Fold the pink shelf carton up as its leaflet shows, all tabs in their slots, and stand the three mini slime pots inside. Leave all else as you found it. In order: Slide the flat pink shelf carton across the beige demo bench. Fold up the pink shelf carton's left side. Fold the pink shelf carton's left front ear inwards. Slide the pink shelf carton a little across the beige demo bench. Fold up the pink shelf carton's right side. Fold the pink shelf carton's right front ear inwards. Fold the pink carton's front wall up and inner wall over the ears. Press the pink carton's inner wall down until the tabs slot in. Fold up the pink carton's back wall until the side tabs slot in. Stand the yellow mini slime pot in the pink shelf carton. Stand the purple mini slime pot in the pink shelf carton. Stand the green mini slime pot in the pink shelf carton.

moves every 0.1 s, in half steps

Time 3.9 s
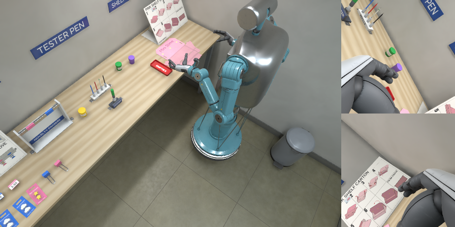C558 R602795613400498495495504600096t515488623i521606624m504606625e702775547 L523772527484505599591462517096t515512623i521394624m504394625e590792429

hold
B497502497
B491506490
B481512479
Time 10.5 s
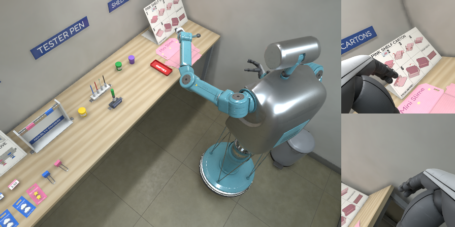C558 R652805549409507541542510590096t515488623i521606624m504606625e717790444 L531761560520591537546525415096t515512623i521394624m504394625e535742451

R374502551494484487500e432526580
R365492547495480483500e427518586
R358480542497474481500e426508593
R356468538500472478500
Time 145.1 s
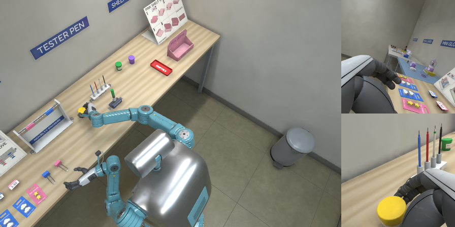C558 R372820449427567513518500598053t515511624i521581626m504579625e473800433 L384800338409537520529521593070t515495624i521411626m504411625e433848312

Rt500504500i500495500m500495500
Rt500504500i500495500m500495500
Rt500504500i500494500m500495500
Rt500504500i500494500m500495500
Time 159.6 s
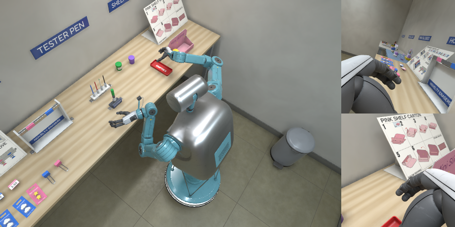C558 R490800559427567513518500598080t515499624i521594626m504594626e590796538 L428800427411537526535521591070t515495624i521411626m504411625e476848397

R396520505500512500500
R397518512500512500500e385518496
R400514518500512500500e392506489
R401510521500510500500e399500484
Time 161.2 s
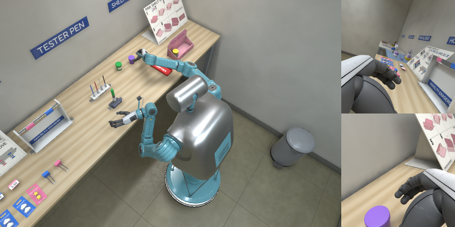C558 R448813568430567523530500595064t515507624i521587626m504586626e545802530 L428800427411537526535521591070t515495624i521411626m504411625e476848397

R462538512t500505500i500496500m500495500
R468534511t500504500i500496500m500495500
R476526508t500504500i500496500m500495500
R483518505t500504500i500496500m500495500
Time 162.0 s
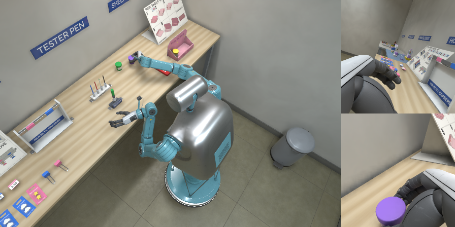C558 R441820570429567523530500595043t515517624i521576626m504573626e538804526 L428800427411537526535521591070t515495624i521411626m504411625e476848397

Rt500504500i500494500m500494500
Rt500499500i500494500m500500499
R500500500t500502500i500498500m500498499
Rt500508499i500496499m500497499
Rt501515498i500494498m500495499
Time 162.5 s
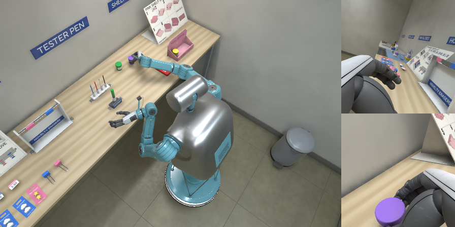C558 R441820570429567523530500595040t515516625i521572626m504571625e538804526 L428800427411537526535521591070t515495624i521411626m504411625e476848397

Rt501515497i500493498
Rt501515497i500492498m500494498
Rt501514498
hold
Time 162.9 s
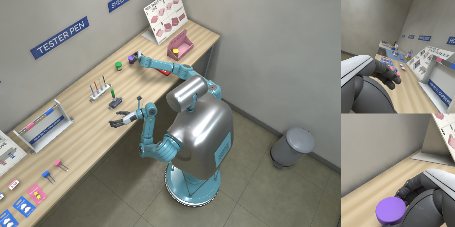C558 R441820570429567523530500595038t515518624i521572625m504571625e538804526 L428800427411537526535521591070t515495624i521411626m504411625e476848397

hold
R500488500
R500476498e499484506
R499462496
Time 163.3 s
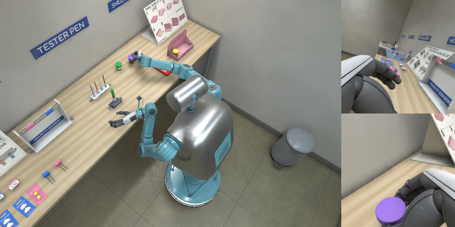C558 R441818570429567523530500595038t515517624i521572625m504570625e538803526 L428800427411537526535521591070t515495624i521411626m504411625e475848397

R499456492
R500460476500498500500
R501470458
R509480447500496500500
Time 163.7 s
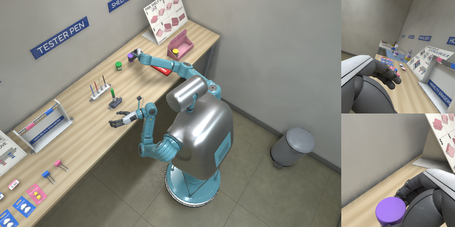C558 R441810565429567522529499596038t515517624i521572625m504570625e537800527 L428800427411537526535521591070t515495624i521411626m504411625e475848398

R520484440498494500500
R537484445498494500500e534504518
R552482456500494500500
R562482469500494500500
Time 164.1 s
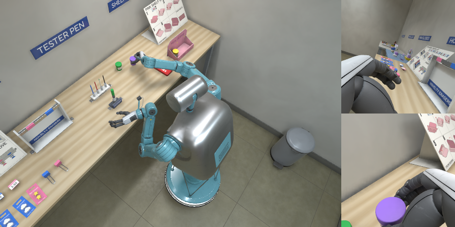C558 R448806554428567519526500597038t515517624i521572625m504570625e543801530 L428800427411537526535521591070t515495624i521411626m504411625e475848398

R568480481500494500500
R572480491500494500500
R573480500
R574482508498496500500e571490522
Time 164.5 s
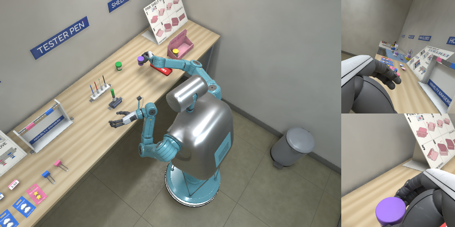C558 R463802551427567517522500598038t515517624i521572625m504570625e556802535 L428800427411537526535521591070t515495624i521411626m504411625e475848398

R573482514498496500500
R574484518500496498500
R572486520500496498500
R571484522500496500500
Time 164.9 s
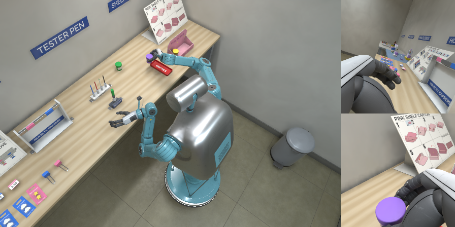C558 R478799554427567514519500598038t515517624i521572625m504570625e571800538 L428800427411537526535521591070t515495624i521411626m504411625e476848397

R571486526500496500500
R571486528500496500500
R570488532e590472494
R570490534500496500500
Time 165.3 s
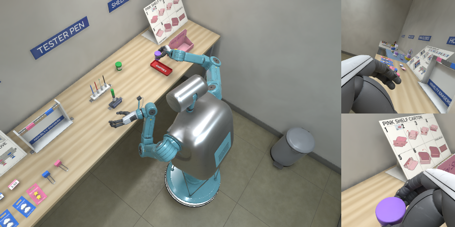C558 R492796560427567513517500599038t515517624i521572625m504570625e589796538 L428800427411537526535521591070t515495624i521411626m504411625e476848397

R567490535
R565492537498496500500
R565494539
R564496543500498500500
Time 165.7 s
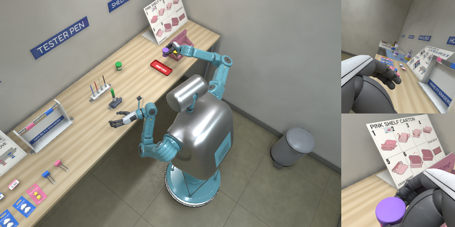C558 R506795568426567510514500599038t515517624i521572625m504570625e607789533 L428800427411537526535521591070t515495624i521411626m504411625e476848397

R564496545500496500500
R561498548
R559498550500498500500
R556502552500498500500
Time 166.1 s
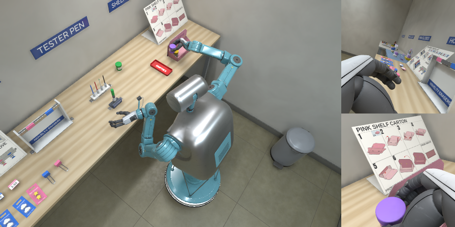C558 R519794578426567508512500599038t515517624i521572625m504570625e619780527 L428800427411537526535521591070t515495624i521411626m504411625e476848397

R554506553500496498500
R552508557502496500500
R549510559
R545512560500498500500
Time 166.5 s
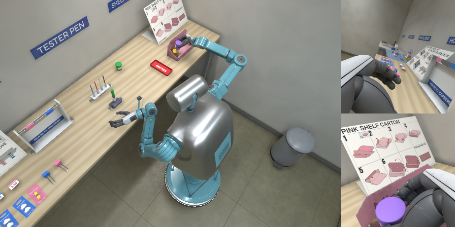C558 R530796589426567507509500600038t515517624i521572625m504570625e624775522 L428800427411537526535521591070t515495624i521411626m504411625e476848397

R537514557
R529512547500498500500
R519510535
R509506520
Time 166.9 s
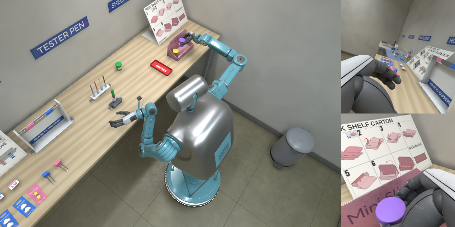C558 R536798599426567506507500600038t515517624i521572625m504570625e624776523 L428800427411537526535521591070t515495624i521411626m504411625e476848397

hold
hold
hold
hold
R495506503500498500500
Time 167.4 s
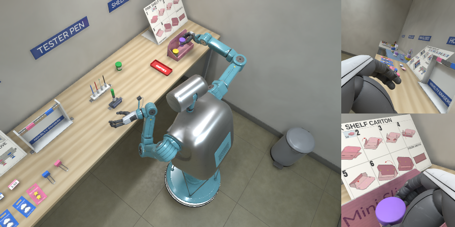C558 R536799600426567506508500600038t515517624i521572625m504570625e623776523 L428800427411537526535521591070t515495624i521411626m504411625e476848397

R491514509
R484528514
R481538515
R488546510
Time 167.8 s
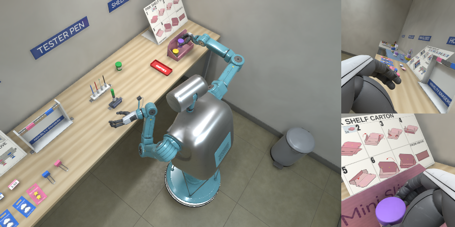C558 R533804602426567505507500600038t515517624i521572625m504570625e621779526 L428800427411537526535521591070t515495624i521411626m504411625e476848397

R495552503
R500552500
R500548500
R500538500
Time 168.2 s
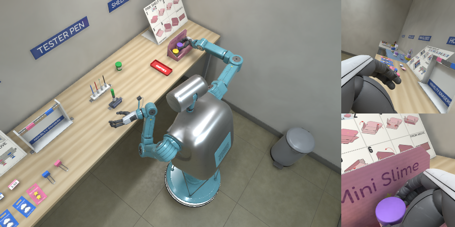C558 R533815603426567505507500600038t515517624i521572625m504570625e620780526 L428800427411537526535521591070t515495624i521411626m504411625e476848397

R500528500
R500518500
R500510500
R500504500
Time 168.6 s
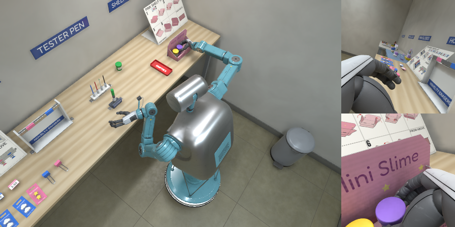C558 R533819603426567505507500600038t515517624i521572625m504570625e620781526 L428800427411537526535521591070t515495624i521411626m504411625e476848397

hold
hold
hold
Rt500509499i499496500m501496499
